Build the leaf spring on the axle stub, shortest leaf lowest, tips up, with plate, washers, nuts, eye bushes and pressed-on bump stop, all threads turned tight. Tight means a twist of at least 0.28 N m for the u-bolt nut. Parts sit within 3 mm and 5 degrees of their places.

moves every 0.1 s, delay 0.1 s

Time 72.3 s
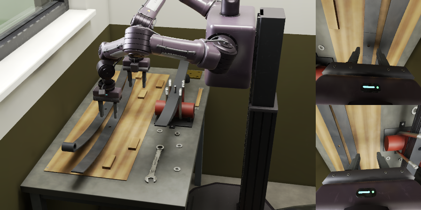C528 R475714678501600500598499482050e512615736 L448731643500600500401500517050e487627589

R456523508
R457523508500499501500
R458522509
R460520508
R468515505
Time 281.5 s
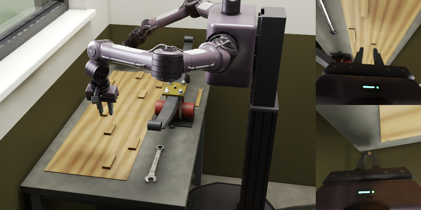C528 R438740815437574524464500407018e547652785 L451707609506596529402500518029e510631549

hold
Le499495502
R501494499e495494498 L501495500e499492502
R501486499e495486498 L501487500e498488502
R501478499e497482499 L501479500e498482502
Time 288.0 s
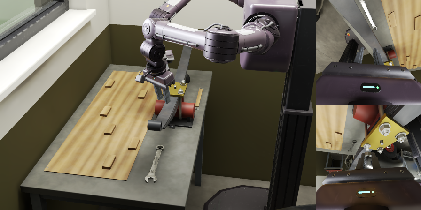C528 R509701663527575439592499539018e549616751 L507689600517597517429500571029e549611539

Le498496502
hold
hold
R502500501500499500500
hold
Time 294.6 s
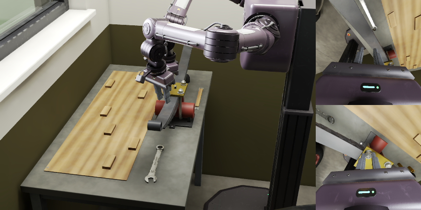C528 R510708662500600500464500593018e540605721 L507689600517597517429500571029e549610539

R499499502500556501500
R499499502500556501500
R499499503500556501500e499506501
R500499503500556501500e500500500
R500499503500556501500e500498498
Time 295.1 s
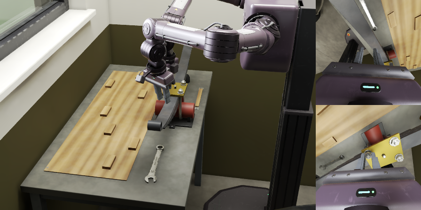C528 R510708661501600500563500578018e539612724 L507689600517597517429500571029e549610539

R500499503500555500500e499503498
R500499504501555500500e499500496
R500499504501556501500e500498498
R501499504501556500500e500498498
R501499504500556500500e500498497
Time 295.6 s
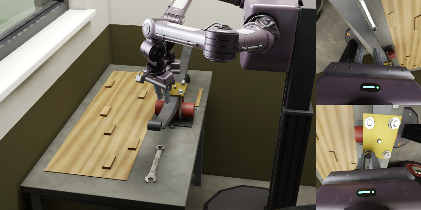C528 R509708661500600499599500484018e539612725 L507689600517597517429500571029e549610539

R501499504501556500500e499501497
R502499504501552500510e499502498
R502499503500532500500e500499499
R502499503500511500500
hold
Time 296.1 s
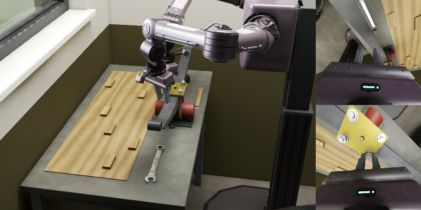C528 R509708661500600499548499412018e539612725 L507689600517597517429500571029e549610539

hold
hold
R501500500500496500500
R501500500501476500500
R502499500501454500500
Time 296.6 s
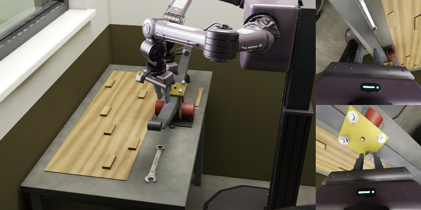C528 R509708662500600500548500412028e539612725 L507689601517597517429500571029e549610539

R502499500500444500500e502484492
R502499501500442500500
R501499502500442500500
R501500501500442500500e504484489
R501499501500443500500
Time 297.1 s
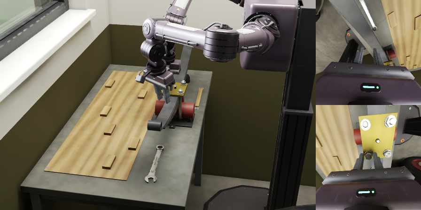C528 R509708662500600500600500492028e540604721 L507689601517597517429500571029e549610539

R502499501500443500500
R502499500500443500500e505483486
R501499501500443500500
R501499501500442500500
R502500501500442500500e503492491
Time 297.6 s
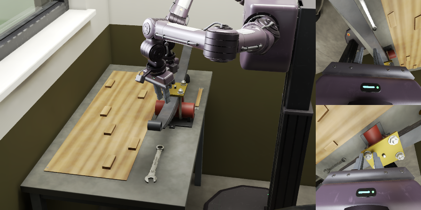C528 R509708662500600500553500585028e543594714 L507689601517597517429500571029e549610539

R501499501500443500500e501497495
R501499501500443500500e501498496
R501499501500443500500e500500498
R501499501500443500500e499502500
R501500500500442500500e499502500
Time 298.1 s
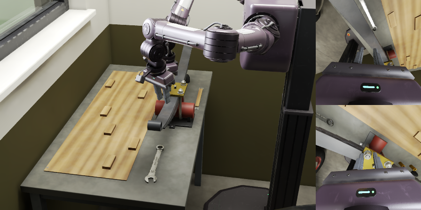C528 R509708662500600501449500586028e545591712 L507689601517597517429500571029e549610539

R502500501500442500500e499502499
R502499501500442500500e499501498
R501499501500443500500e499501499
R501500501500443500500e499503500
R501500500500442500500e499502498
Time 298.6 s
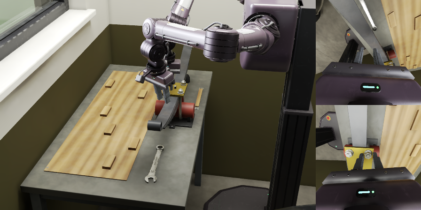C528 R509708662500600500400500495028e545591712 L507689601517597517429500571029e549610539

R502499500500442500500e500499496
R502499501500446500484
R502499501500467500500
R501499501500489500500
hold
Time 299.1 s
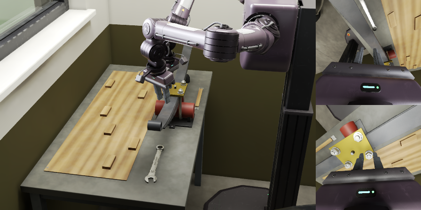C528 R509708662500600500445500416028e546589710 L507689601517597517429500571029e549610539

hold
hold
hold
hold
R502500502500524500500
R502500502500548500500
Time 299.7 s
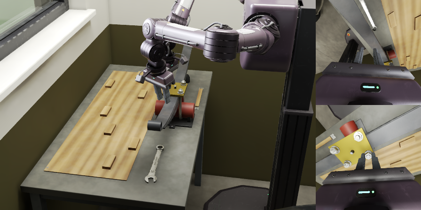C528 R509708662500600500443500418018e546589710 L507689600517597517429500571029e549610539

R502500502500557500500
R501500502500558500500
R501500501500558500500
R501500501500558500500
R501500501499558500500
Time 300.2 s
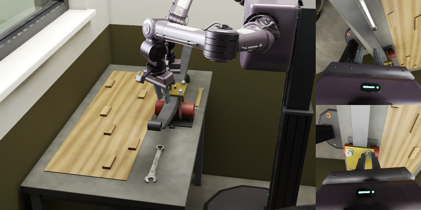C528 R510708662500600500401500511018e542598717 L507689601517597517429500571029e549610539

R501500502499558500500
R501500502500558500500
R500500502500558500500e496517504
R500500502500558500500
R500500502500558501500
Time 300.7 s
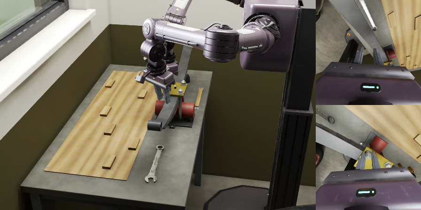C528 R510708662500600500464500593018e539607723 L507689600517597517429500571029e549610539

R500500502500557501500e498512504
R500500502500557500500e499504499
R500500502500558500500e499502497
R500500503500558501500e499502498
R500500503500558500500e500498498
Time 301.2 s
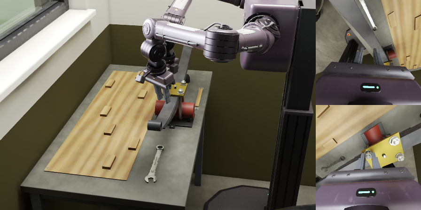C528 R510708661500600500566500575018e539612724 L507689600517597517429500571029e549610539

R500500503500558500500e500499499
R501500503500558501500e500498497
R501500503501557500500e499501497
R501500503501557500500e499501497
R501500503500558500500e499503498
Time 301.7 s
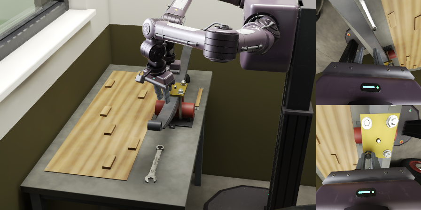C528 R509708661500600500597500476018e539612724 L507689600517597517429500571029e549610539

R501500503500558500500e499502497
R501500503500554500510e499502497
R501500503500533500500
R502500503500512500500
hold
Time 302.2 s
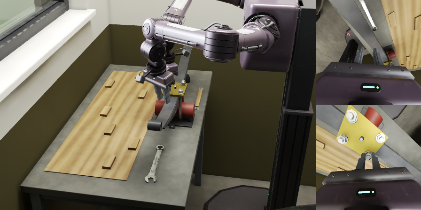C528 R509709662500600500547500412025e539613725 L507689600517597517429500571029e549610539

R501499500500495500500
R501499499500475500500e500491491
R501499499500454500500
R502499500500444500500
R502499501500443500500e503483491
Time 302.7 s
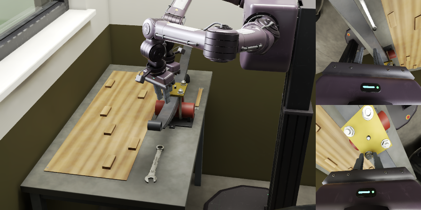C528 R509709662500600500581500442028e539610723 L507689600517597517429500571029e549610539

R501499502500443501500
R501499501500442501500
R502499501500442500500e504483488
R501499501500442500500
R501499501500443500500
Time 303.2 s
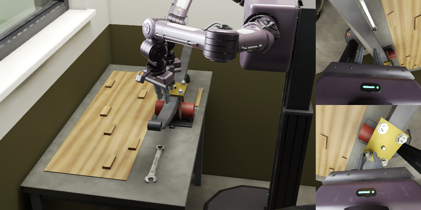C528 R509709662500600500589500545028e541600719 L507689601517597517429500571029e549610539

R502500501500443500500e505485485
R502500501500442500500
R501499501500442500500e503492490
R501499500500443500500e501498495
R501499501500443500500e500501498
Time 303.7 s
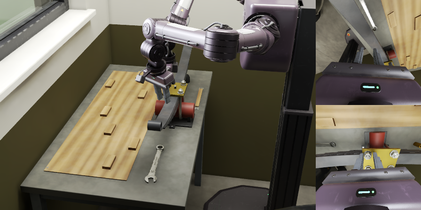C528 R510709662500600500501500600028e544592712 L507689600517597517429500571029e549610539

R501499501500443500500e499501499
R501499501500443500500e499501499
R501500501500442500500e499502500
R501500501500442500500e500501499
R501499500500442500500e500500499
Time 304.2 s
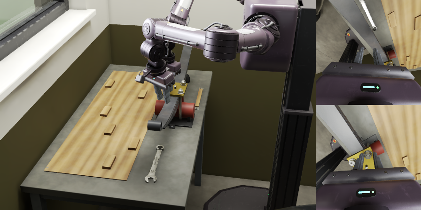C528 R509709662500600500412500547028e544592712 L507689601517597517429500571029e549610539

R502499500500442500500e499501499
R502499501500443500500e499502500
R501499501500443500500e499503500
R501499501500442500500e500499496
R501500501500446500484
